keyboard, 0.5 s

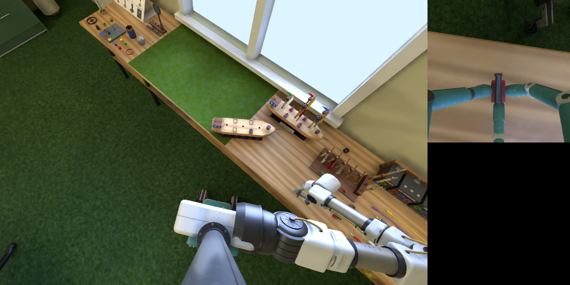R 491 1142 134, -1 100 1, -43 -1 90, 16, tips 0 -16 199, 12 8 199, -11 6 199. Base. Camera 1194, -1 93 36, 100 1 0

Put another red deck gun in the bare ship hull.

> a88 r29 w95 i1 q8 j1 x15 index 1 -2 -1
